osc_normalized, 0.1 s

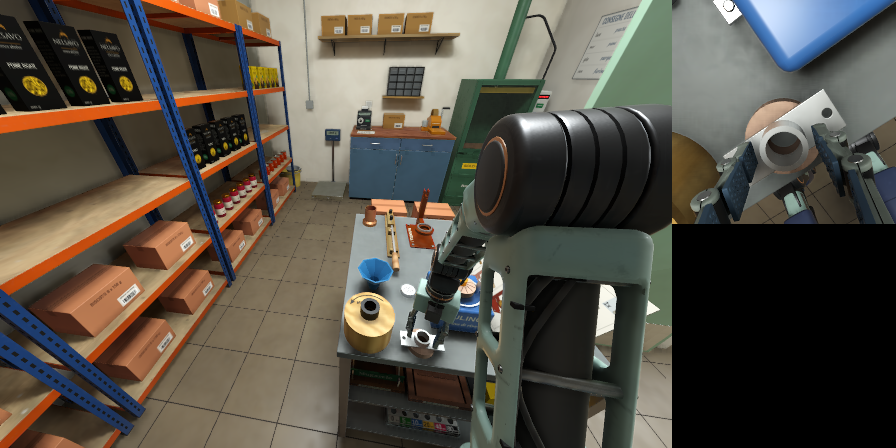R 413 -12 851, -1 -1 -100, -27 -96 1, 58. Base. Head 12 33. Camera 7 154 1466, 82 18 -55, 22 -98 0

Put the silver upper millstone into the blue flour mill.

[0.000, 0.000, -0.003, 0.000, 0.000, 0.000, 0.73, 0.000, 0.000, 0.000, 0.000, 0.000]
